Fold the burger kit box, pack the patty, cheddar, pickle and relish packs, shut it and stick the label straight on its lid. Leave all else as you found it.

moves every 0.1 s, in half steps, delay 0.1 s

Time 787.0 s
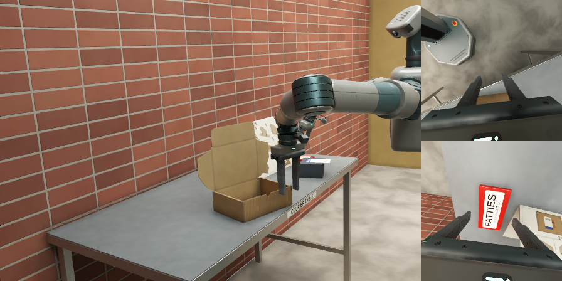C511 R623641846472594520441500419122e716555798 L563625607500600500420500440060e566531526

R497500497
hold
hold
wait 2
R501520499
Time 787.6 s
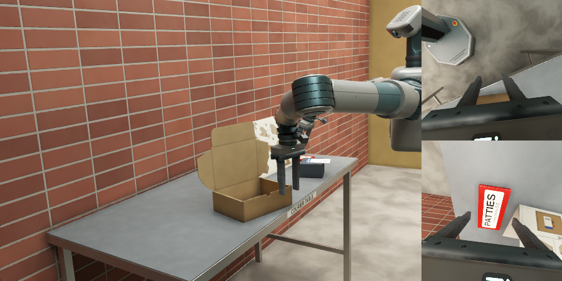C511 R622641846472594520441500419122e715556798 L563625607500600500420500440060e566531526

R501540499e487504501
R503556497e486512499
R501562499
R501564499
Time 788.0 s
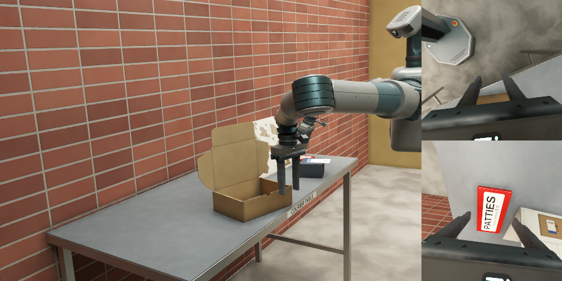C511 R622646846472594520441500419122e714556798 L563625607500600500420500440060e566531526

R501562499500498500500
R501546499
hold
hold
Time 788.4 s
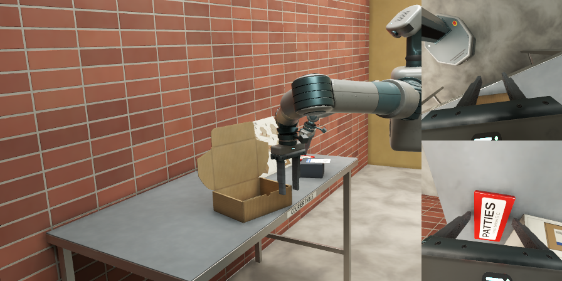C511 R622655846472594520442500419122e711560798 L563625607500600500420500440060e566531526

hold
hold
R501502499500500500462
hold
hold
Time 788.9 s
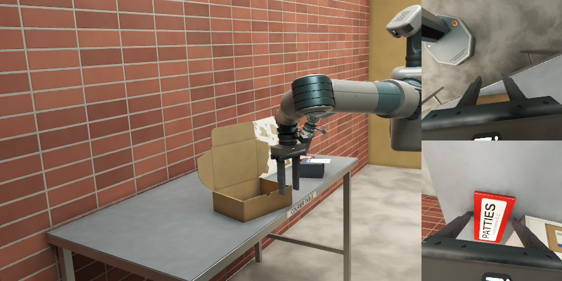C511 R622656846472594520442500419111e711560798 L563625607500600500420500440060e566531526

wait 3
R500496497
R500472497
R503442494
R515410484501504501500
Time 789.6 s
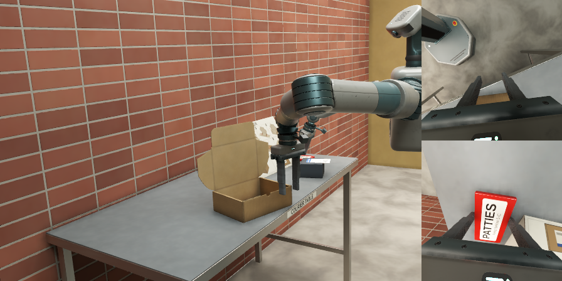C511 R622653846473594520442500419100e712559798 L563625607500600500420500440060e566531526

R534392466501508501500
R558398442500514500500
R576412420500516500500
R580428401500516500500
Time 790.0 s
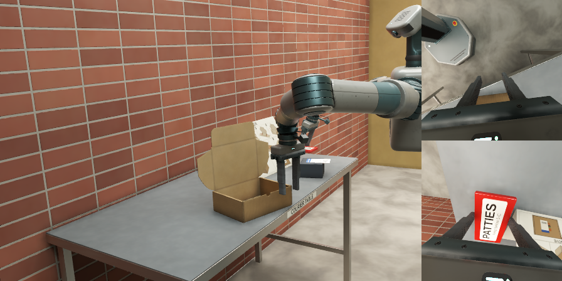C511 R627639841473594522438501421100e720555798 L563625607500600500420500440060e566531526

R574438385499512501500
R553442371499504501500
R533444360499496501500
R509450355499488499500
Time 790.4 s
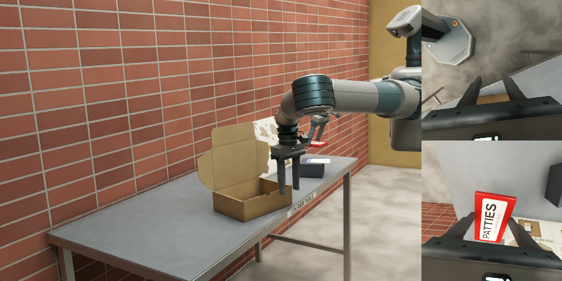C511 R638629824474594523434501425100e736550795 L563625607500600500420500440060e566531526

R492454351499480499500
R475460350499472499500
R464464349499466501500e471494510
R454470350499460501500e453494513
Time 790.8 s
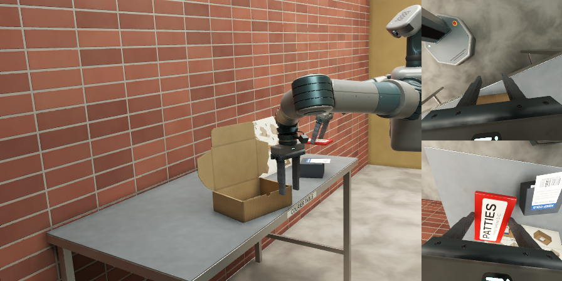C511 R636622802473594521442501419100e739549794 L563625607500600500420500440060e566531526

R448472350499456501500e438494515
R445478350500452500500e426496516
R445480350500450500500e414498515
R444484348500450500500e407500517
